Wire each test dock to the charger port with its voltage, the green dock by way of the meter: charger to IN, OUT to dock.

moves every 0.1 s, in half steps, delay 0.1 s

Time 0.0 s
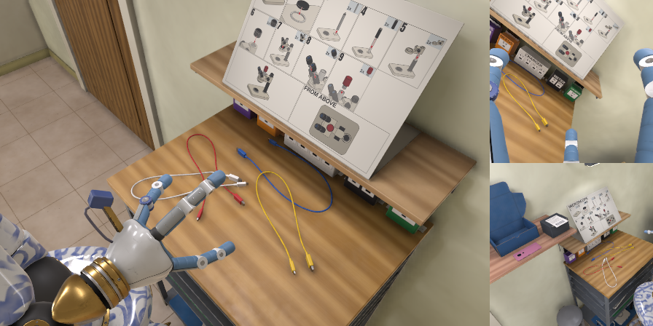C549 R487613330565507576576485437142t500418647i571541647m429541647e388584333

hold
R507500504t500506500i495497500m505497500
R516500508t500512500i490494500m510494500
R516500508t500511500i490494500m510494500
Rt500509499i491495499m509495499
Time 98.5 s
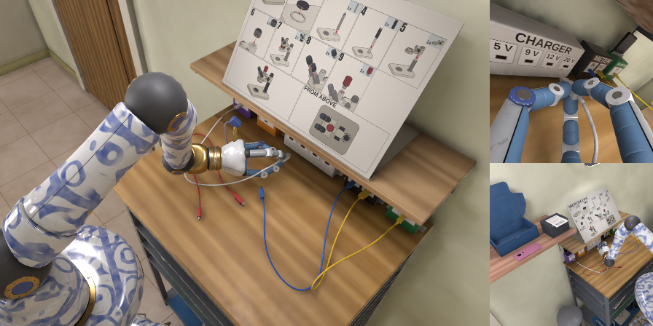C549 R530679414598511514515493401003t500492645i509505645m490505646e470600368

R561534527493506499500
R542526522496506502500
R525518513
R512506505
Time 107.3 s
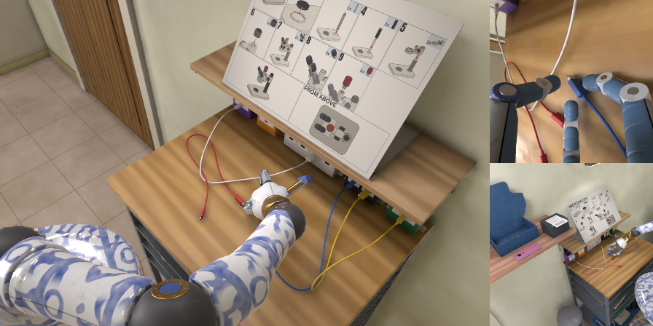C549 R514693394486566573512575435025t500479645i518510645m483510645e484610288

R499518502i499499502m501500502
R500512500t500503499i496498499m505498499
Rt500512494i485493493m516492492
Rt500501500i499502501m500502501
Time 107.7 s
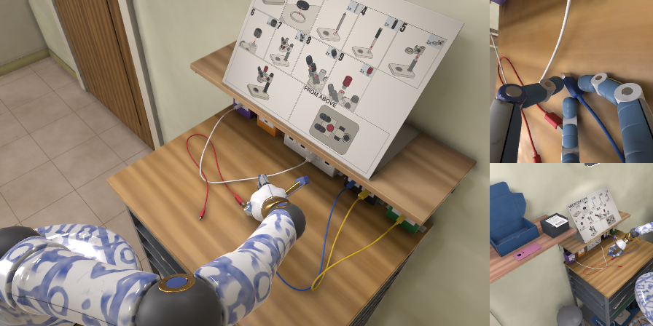C549 R514695394486567573513574434013t500485645i513506644m488506644e485611289

Rt500497502
Rt500498501i500501501m500501501
R500502500t500511495i486493493m515493492
Rt500521488i476487483m525487482
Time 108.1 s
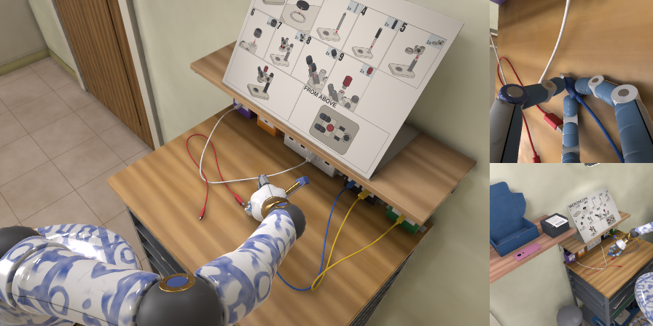C549 R514695394486567573513574434009t500486645i511505644m490505644e485611289

Rt500520488i474486480m526486480
R500500500i475488481
Rt500517490m524489481
R501502498m524489482
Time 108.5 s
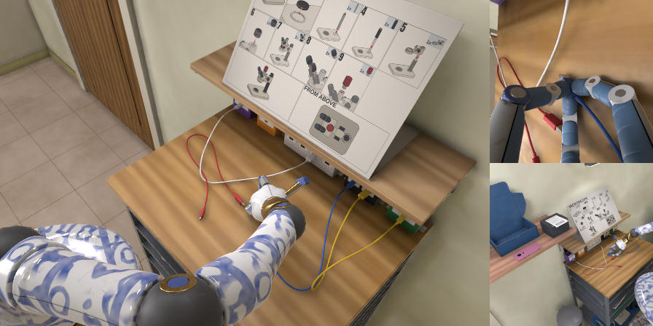C549 R514695394486567573513574434005t500489643i510503644m491503643e485612289

R500504497
hold
hold
R501504498
hold
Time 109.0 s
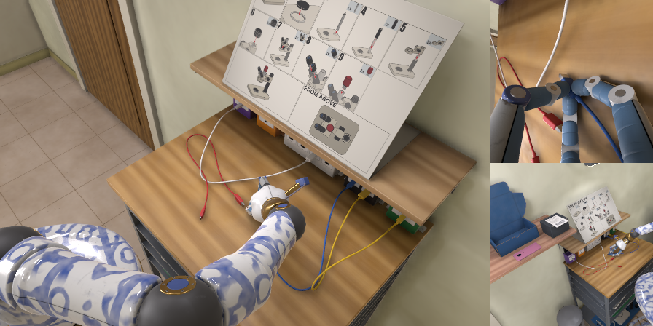C549 R514695394486566573513575435005t500489643i510503644m491503643e485612289

R500506497
Ri474490481m525490481
R500504497
R501498498
R500490497
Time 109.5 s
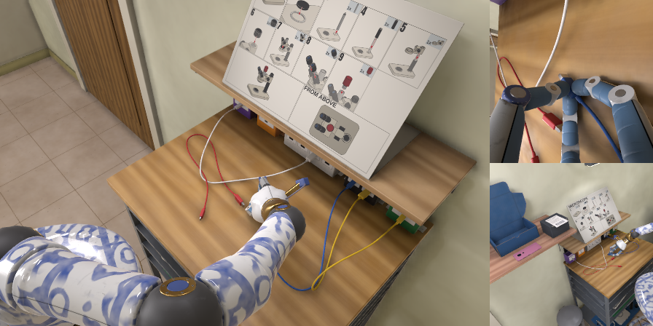C549 R514695394486566574513575435005t500489643i510504644m491503643e485612288

R501478496
R501470496
R501478496
hold
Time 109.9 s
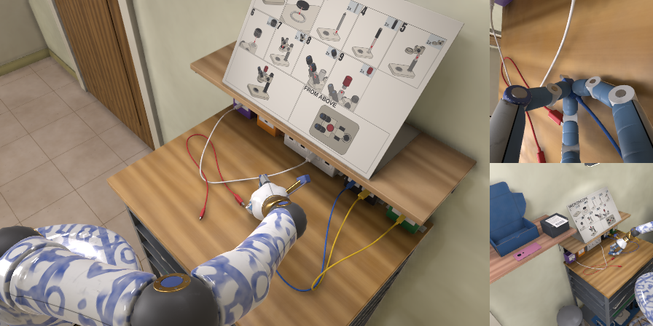C549 R514691393486567573513574434004t500490643i510504644m491504643e483608288

R500498500500498500500
hold
R500500500
R500498500t500515491i473489480m526490481
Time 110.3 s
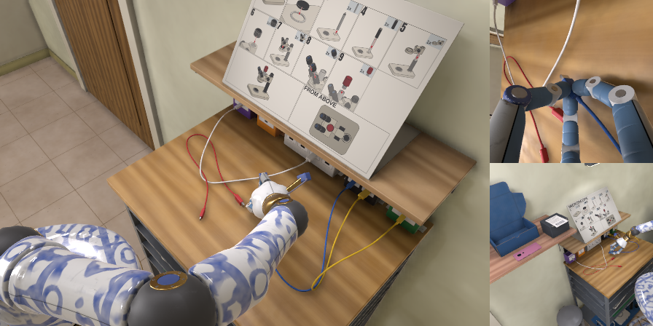C549 R514691393485567573513574434004t500490643i510504644m491504643e483608288

R500486500500502490500
R500472500501502480500
R499458502499500470500
R499454504501502464500
